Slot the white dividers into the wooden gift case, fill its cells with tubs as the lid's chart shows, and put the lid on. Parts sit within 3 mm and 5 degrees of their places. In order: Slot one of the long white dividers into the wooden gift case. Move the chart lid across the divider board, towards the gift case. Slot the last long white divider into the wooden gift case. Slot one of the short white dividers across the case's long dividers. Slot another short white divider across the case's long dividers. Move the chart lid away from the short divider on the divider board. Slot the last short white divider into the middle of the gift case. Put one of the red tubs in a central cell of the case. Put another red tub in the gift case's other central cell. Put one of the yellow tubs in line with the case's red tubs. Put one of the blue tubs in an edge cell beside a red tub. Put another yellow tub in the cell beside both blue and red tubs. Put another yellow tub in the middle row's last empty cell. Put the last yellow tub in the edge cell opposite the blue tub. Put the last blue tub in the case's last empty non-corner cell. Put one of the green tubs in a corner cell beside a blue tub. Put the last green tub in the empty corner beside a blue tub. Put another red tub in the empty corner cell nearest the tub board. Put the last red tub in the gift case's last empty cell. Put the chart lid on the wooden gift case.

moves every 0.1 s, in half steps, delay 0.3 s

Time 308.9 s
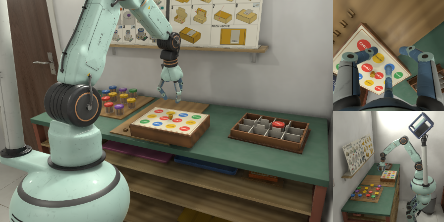C522 R501602548504599514599498486056t500464647i532518647m469518647e461487481

R402504543502506506500
R401506544501504504500
R401506544501504504500
R399506543502506506500
R399506543502506506500
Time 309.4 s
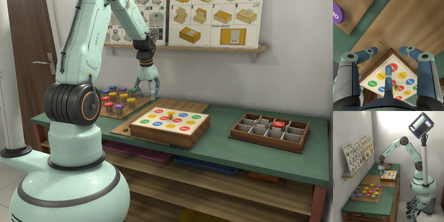C522 R474603560502599515598501480056t500464647i532518647m469518647e452486485

R401504544501506504500
R401506544501504504500
R402506543504504505500
R405506543504506505500
R419510535501504504500
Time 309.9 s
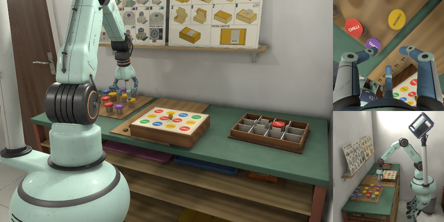C522 R446604572499599515597505475056t500464647i532518647m469518647e443489491

R438516527501502504500
R465518516
R488518507
R498512501
R500506500
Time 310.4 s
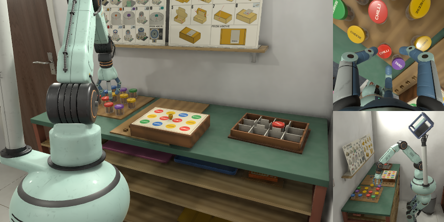C522 R425607581496599517596508472056t500464647i532518647m469518647e435494499

hold
hold
hold
R495496494
R489492488
R490496490
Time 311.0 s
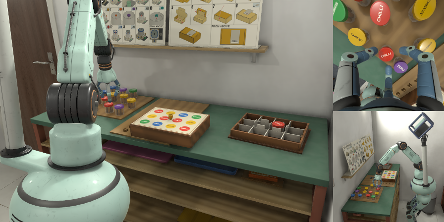C522 R424609581496598517596509472056t500464647i532518647m469518647e434496501

R494504495
R496506498
R499504498
hold
hold
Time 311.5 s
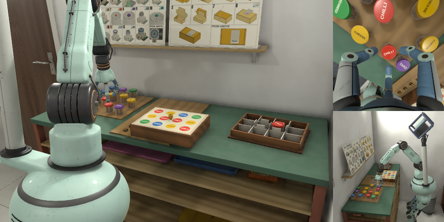C522 R422609580496598517596509472056t500464647i532518647m469518647e434495499

hold
R500516500
R502530499
R502536499
R500532500
R500524500
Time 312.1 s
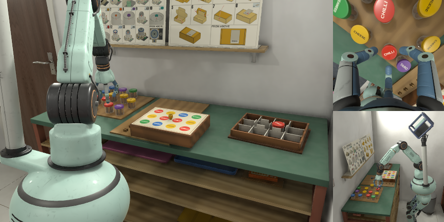C522 R422610579496598517596509472056t500464647i532518647m469518647e434495500

R500516500
hold
hold
R500500500t500505500i496498500m504497500
hold
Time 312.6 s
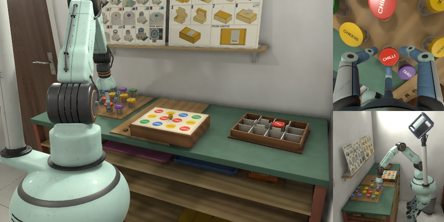C522 R422618579496598517596509472056t500464647i532518647m469518647e433499504

Rt500505500i496498500m504497500
Rt500505500i496498500m504498500
Rt500505500i496498500m504498500
Rt500505500i496498500m504498500
Rt500502499i497498499m503498499
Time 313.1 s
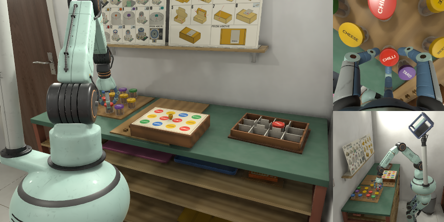C522 R422618579496598517596509472045t500470647i527516647m473515646e433499504

Rt500507497i490494496m510494496
Rt500512495i484490493m516491493
Rt500514494i482490492m518490492
hold
hold
R500474500t500513495
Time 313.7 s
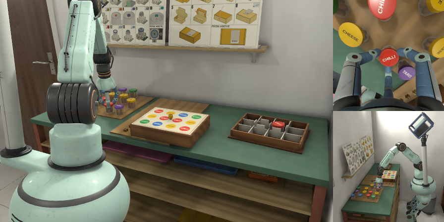C522 R422618579496598517596509472040t500473646i525515646m475514646e433499504

R500448500
R503432498
R511428494
R541442485
R571464472
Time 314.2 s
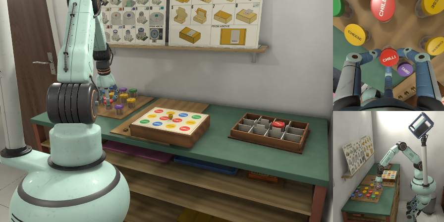C522 R422611579496598517596509472039t500474646i525515646m476514646e434495499

R592480463
R599490459
R599494459
R602494459
R602494459
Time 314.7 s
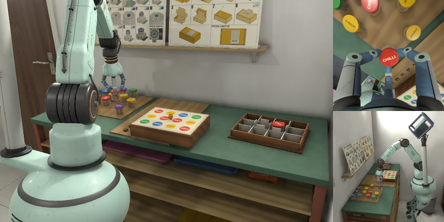C522 R436600574496598517596509472039t500474646i525515646m476514646e439488491

R599494459
R601494457
R600494460
R600496460
R602496459
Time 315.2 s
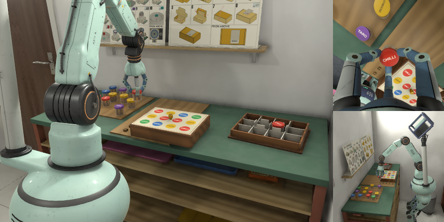C522 R466598561495598517596509472039t500474646i525515646m476514646e450485482

R602498459
R599498459
R600498460
R602500459
R602502459
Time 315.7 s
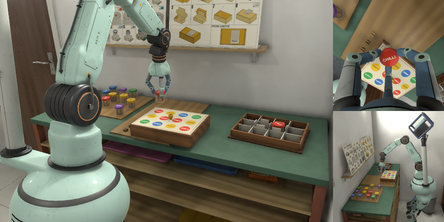C522 R494597550496598517596509472039t500474646i525515646m476514646e459485479

R602500459
R600502460
R600502460
R602504459t500512496i483489492m518491492
R599504459
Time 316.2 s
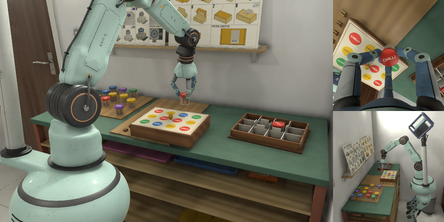C522 R522597539496598517596509472039t500474646i525515646m476514646e472490478

R602504459
R602504459
R602506459
R602506459
R602506459
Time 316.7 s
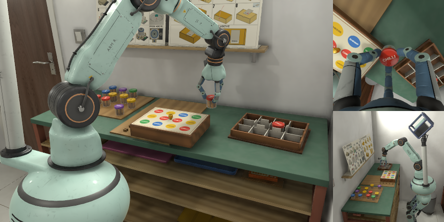C522 R547598529496598517596509472039t500473646i525514646m476514646e484497477

R600506460
R600506460
R596508461
R580516467
R558524477
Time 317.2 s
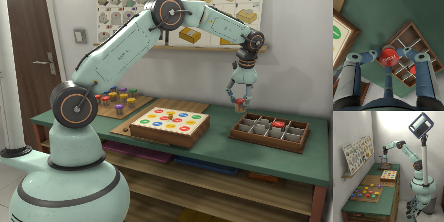C522 R574599518496599517596509472039t500473646i525514646m476514646e501512474

R532526489
R510522497
R501512502
R498504501
hold
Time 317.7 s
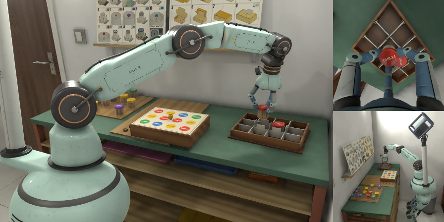C522 R593604511496599516596509472039t500473646i525514646m476514646e514531470

hold
R500514497
R501530494
R501540494
R500538497
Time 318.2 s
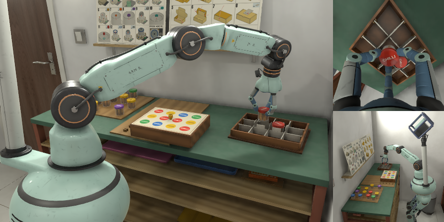C522 R593606511496599517596508472039t500473646i525514646m476514646e514531470

R500528500t500513495i482491492m517491492
R498516501
hold
R500502500
hold
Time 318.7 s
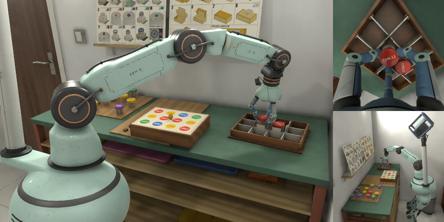C522 R593615510496599517596508472039t500473646i525514646m476514646e515534471

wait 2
R500502500
R502506499
hold
Rt500510497i487493495m513493495
Rt500503499i495497499m505497499
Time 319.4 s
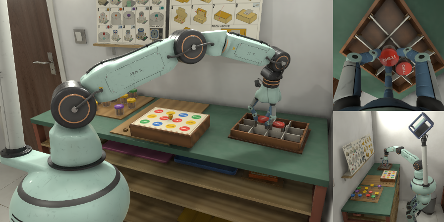C522 R593616510496599517596508472039t500473646i525514646m476514646e515534471

Rt500499500i501500500m499501500
Rt500497500i503502500m497502500
Rt500495500i504502500m496503500
Rt500492500i506504500m494503500
Rt500494500i503502500m496502500
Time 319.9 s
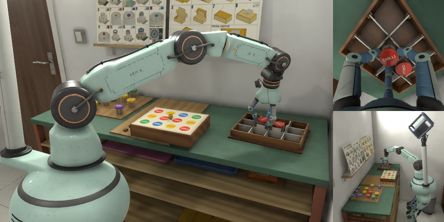C522 R593616510496599517596508472044t500471646i527515646m474515647e515535471

hold
hold
hold
R500490500
R500478500
R500476500
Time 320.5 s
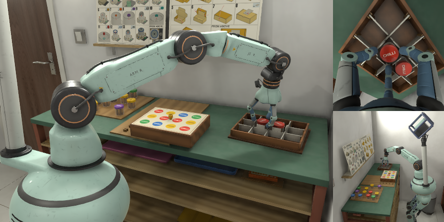C522 R593616510496599517596508472055t500464646i531518646m469518647e515535471

R500482500
R500490500
hold
hold
hold
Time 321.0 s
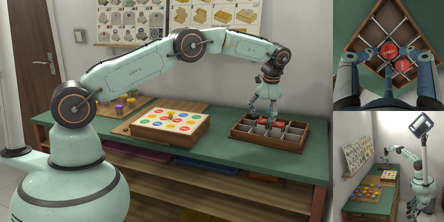C522 R593612510496599517596508472055t500464646i531518646m469518647e515533470

R492500506494500502500
R486500511488500504500
R481502514482500506500
R479504516479500506500
R482508513484500505500
R489512508490500503500
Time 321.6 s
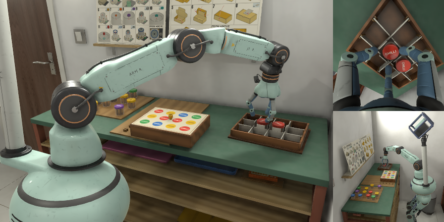C522 R591611511495599512595508472055t500464646i531518646m469518647e515534472

R495516504
R497516500
R499510496
R500502493
R500500493
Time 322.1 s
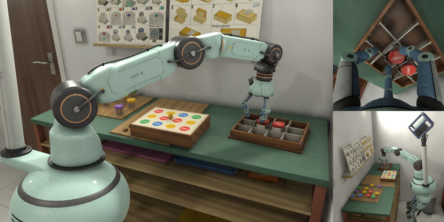C522 R587614513492600500595508470055t500464646i531518646m469518646e514540477

R500500493
R499500496
hold
R498496501
R500492503
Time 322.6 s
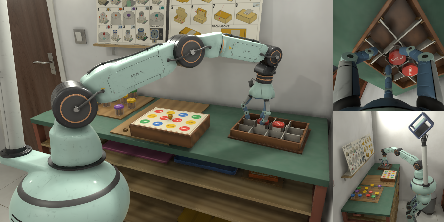C522 R587615512492600500595508470055t500464646i531518646m469518647e514538476

hold
R501496502
hold
hold
hold
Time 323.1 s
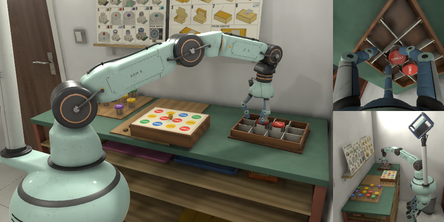C522 R587614512492600500595508470055t500464646i531518646m469518647e514538476

R498476501
R489454506
R460454523
R427472542
R409484553
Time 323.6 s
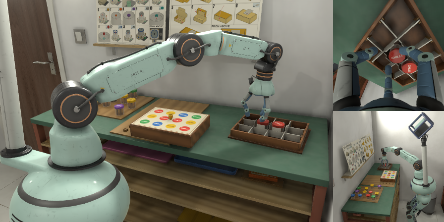C522 R586609512492600500595508470055t500464646i531518646m469518647e513535476

R405490553502500499500
R405492553
R409492553
R408494554501500502500
R406494555
